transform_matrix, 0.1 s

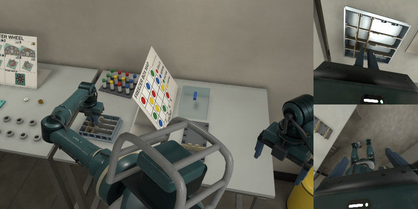R 328 -128 447, 0 0 -100, 0 -100 0, 110. L 240 707 70, 0 1 -100, 53 -85 -1, 12. Base. Camera -228 -261 1122, 50 54 -68, 72 -69 -2
right matrix: 1.000 0.000 0.000 0.328 0.000 -1.000 0.000 -0.128 0.000 0.000 -1.000 0.447; gripper: 0.110
left matrix: 0.849 0.528 0.002 0.240 0.528 -0.849 0.009 0.707 0.006 -0.007 -1.000 0.070; gripper: 0.012
base: 0.000 0.000 0.000

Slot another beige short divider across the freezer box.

left matrix: 0.879 0.477 0.002 0.217 0.477 -0.879 0.009 0.694 0.006 -0.007 -1.000 0.089; gripper: 0.016
